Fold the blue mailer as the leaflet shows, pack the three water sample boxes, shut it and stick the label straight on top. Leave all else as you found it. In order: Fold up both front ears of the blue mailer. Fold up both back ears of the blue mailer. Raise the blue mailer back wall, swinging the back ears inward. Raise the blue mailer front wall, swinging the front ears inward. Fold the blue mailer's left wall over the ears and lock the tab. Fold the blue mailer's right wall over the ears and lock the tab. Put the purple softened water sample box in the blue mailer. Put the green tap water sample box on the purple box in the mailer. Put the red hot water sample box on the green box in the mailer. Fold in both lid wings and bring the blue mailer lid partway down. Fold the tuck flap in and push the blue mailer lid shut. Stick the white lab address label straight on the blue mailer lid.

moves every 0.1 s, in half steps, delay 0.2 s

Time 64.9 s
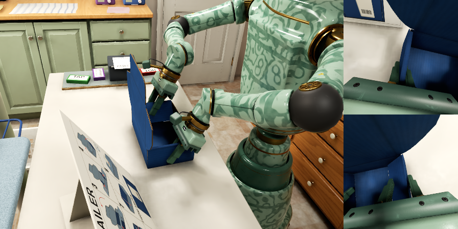C536 R486641449457588481467505594038e509593531 L502649401450585485470500595009e567570357

R499534502504502502492
R500522504
R499512506499500502490
R499510506499500506490
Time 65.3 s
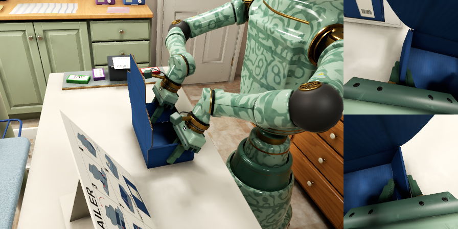C536 R486648449455588486470500595030e511595530 L502649401450585484470500595009e567570357

R499506506499500506490
R499504508498500506490
R499502508498500506492
R499502506500500504493
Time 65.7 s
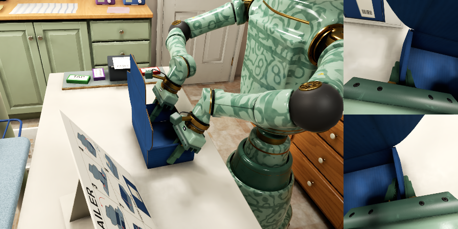C536 R486649451452586485469500595015e511596532 L502649401450585484470500596009e567570357

R498502504500500504494
R499502502499500502495
R497502501499500502495
hold
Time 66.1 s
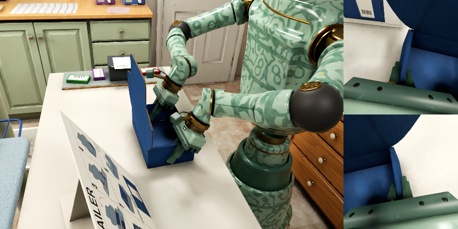C536 R486649452451586484469500595009e511596533 L502649401450585485471500596009e567570357

hold
hold
hold
R500506500499500502508
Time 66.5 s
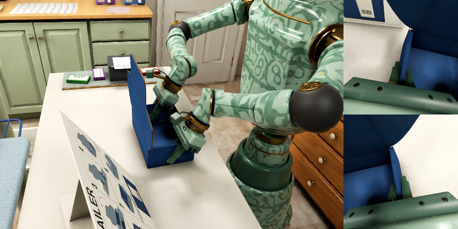C536 R486649452451586484469500595008e511596533 L502649401450585485471500596009e567570357

R500510500
R499516502
R499520502
R499526502
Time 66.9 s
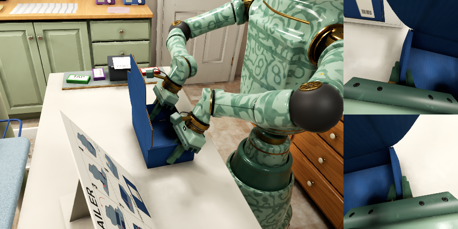C536 R486649452450585484470500595009e511597533 L502649401450585484471500596009e567570357

R499530502
R499532502
R499534502
hold
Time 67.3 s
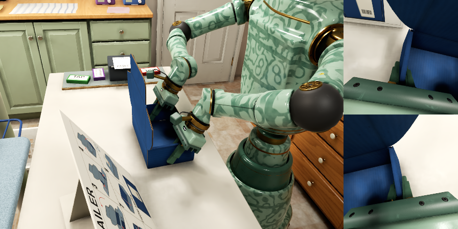C536 R486649452450585484470500595009e511597533 L502649401450585484470500596009e567570357

R497530501500500504520
R496526505505504509500
R493522510510508513524
R494522515517514516500
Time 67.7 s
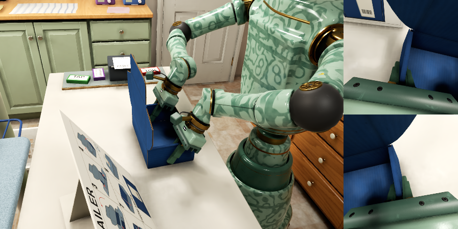C536 R486650452452586485470500595018e511597533 L502649401450585484470500596009e567570357

R492520518520518519500
R495522511513512516500
R497524503506506511500
hold
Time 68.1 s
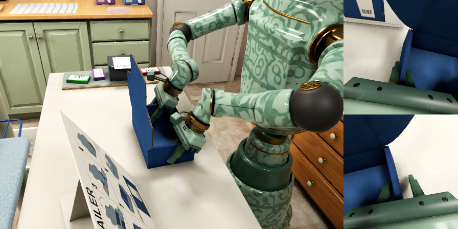C536 R485650455446584498477487596042e511597528 L502649401450585484470500595009e567570357

R497524501502504510503
hold
hold
hold
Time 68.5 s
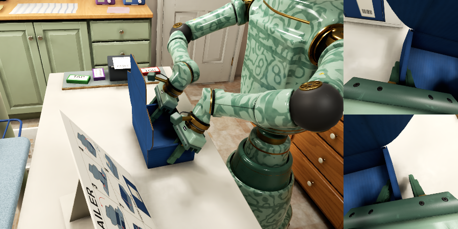C536 R485650455446584501478485596045e512597527 L502649401450585484470500595009e567570357

hold
R501512494494498504505 L497504501499500502535
R503500488488492497511 L497504501497500501540
R504488485483490495500e494492524 L499500493489494500523
R503480484481490494500 L500496489486488498507
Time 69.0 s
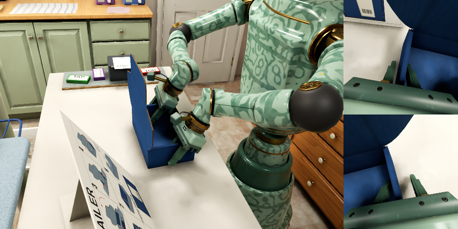C536 R486650454449586496475490596056e511597529 L502649401450585484470501595049e567570357

R499482491489492495500 L498488499497496497500
L496482509512506497500
R501498498499500502500 L498486506513506499500
L499494502
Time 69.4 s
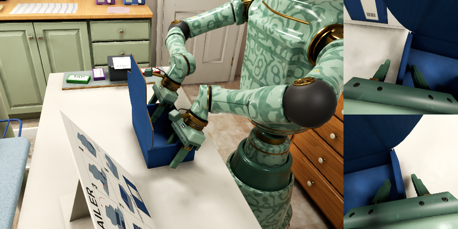C536 R486647452453587485470500595056e510595533 L502647401453586482468502595056e566568357

hold
R501500503
R502496501 L502498501
R506482501501500498500 L508484501501500498500
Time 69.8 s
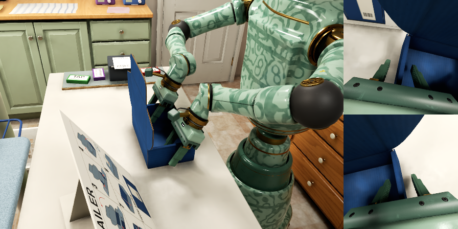C536 R486647452452587485470500595056e510596533 L501646402452587485469500595056e567568357

R511464505501500494503 L512464503502500494503e505470498
R518438510502500490500 L518434508504500491500e511450496
R521420518504502486504 L524412510503500488504e515440496
R512426542504504486500 L523404508503500488500e519442495
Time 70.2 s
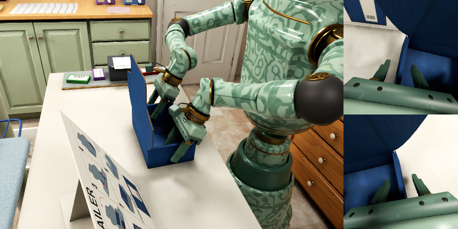C536 R487641453455588486470500595059e510593533 L503640402455588486469500595056e568565356

R500444572504506486504 L515408506503500493500e519444497
R487468590504506486500 L507430505502500496500
R479488600503508488504 L503456503
R474494602502508490500 L502480501
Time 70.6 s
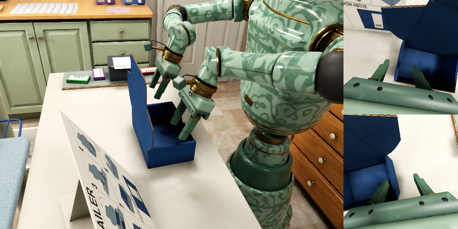C536 R489627464463592489473501596067e507583540 L507621403460591488470499595060e572552355

R474494602502508490504
R475496603502510490500
R476496601501510492504 L500500500
R476496601501508492500
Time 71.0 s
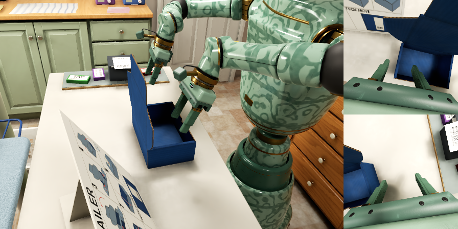C536 R482626489471595493479501598075e511580564 L507617403461591488469500595060e573549355

R476494601502508490504
R476494601502508490500
R476494601502508490504
R476496601502508490500
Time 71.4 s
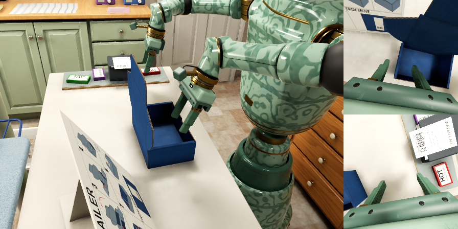C536 R477625508476597494485502599083e516578576 L507617403461591488469500595060e573549355

R476494601501508492504
R476494601501510492500
R477494599502510490504
R478494597502508490500
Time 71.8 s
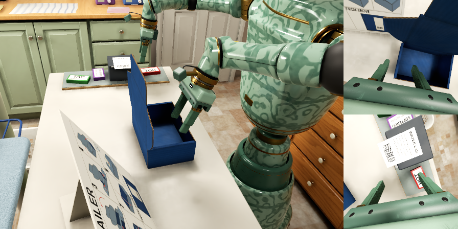C536 R472624530483598496491502600091e525576588 L507617403461591488469500595060e573549355

R480494587503506493500
R485496565502506496500
R491496542501504498500
R496498520
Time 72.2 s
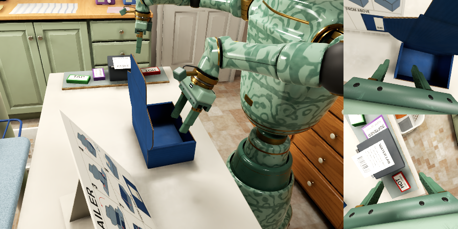C536 R467622551489599498497502600095e531574595 L507617403461591488469500595060e573549355

hold
hold
hold
hold
B500500501
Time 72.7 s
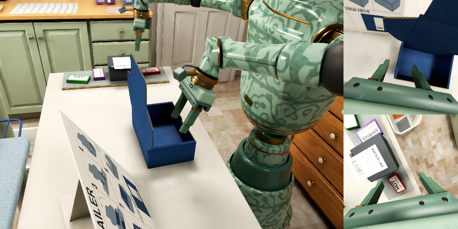C536 R466622554490599498498501600095e532574596 L507617403461591488469500595060e573549355

B501499509
B502497524
B503494541
B505492555
B506491563
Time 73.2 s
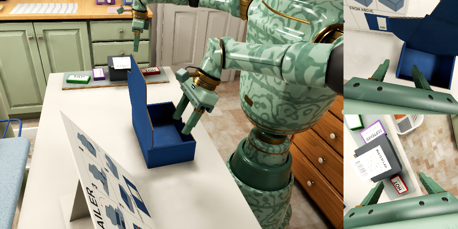C536 R463622549490599498494501600095e527574593 L509617401461591486466500594060e577549354

B506491565
B505492562
B504493555
B504494544
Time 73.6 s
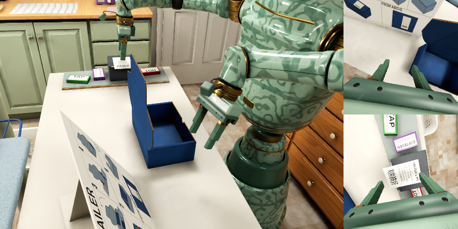C536 R450622523490599496476501597095e505574578 L522617386464591480450500587060e597549353

L502498501 B503496528
hold
R502498501500500500500
hold
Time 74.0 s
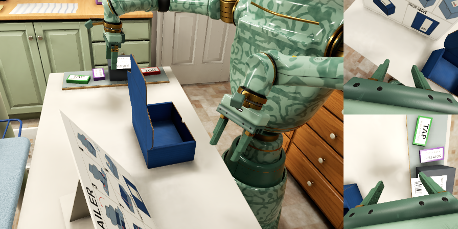C536 R444622502491599495463501593095e491574565 L534617376467591475438500579060e613549353

hold
R500500500
hold
hold
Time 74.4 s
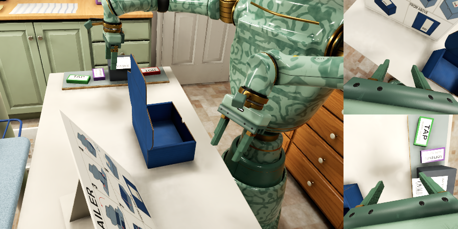C536 R444622503491599495463501593095e491574565 L534617376467591475439500579060e613549353

R491492511501502498503
R474488526501502498506
R451494542502504496500
R436506557502506494503
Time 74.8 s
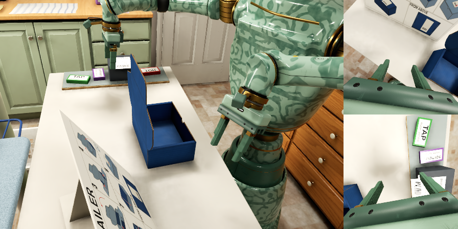C536 R441621505492600496464501593101e491573565 L534617376467591475439500579060e613549353

R434522563503506493500
R437538564504506495503
R444546565504506495500
R453548565504506495500
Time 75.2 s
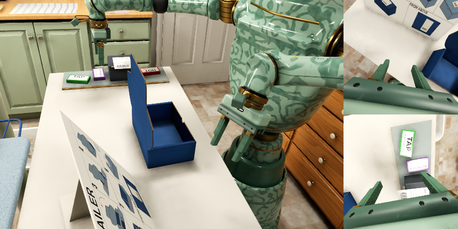C536 R429624517496600497468501595107e490574562 L534617376467591475439500579060e613549353

R470536550503504497500
R483522534503502499500
R492510518
hold
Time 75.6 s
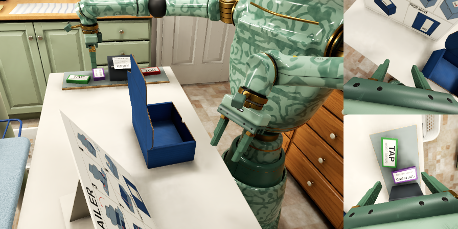C536 R420633528500600499471501596107e488577556 L534617376467591475439500579060e613549353

hold
hold
R506508502
R512522503
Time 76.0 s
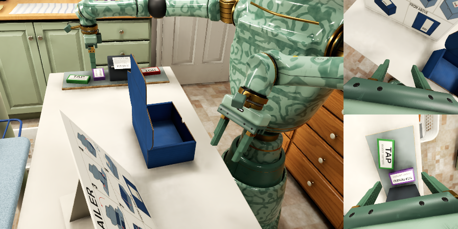C536 R419634530500600500471500596107e487578555 L534617376467591475439500579060e613549353

R517538507
R518550508
R513550506
R507542503
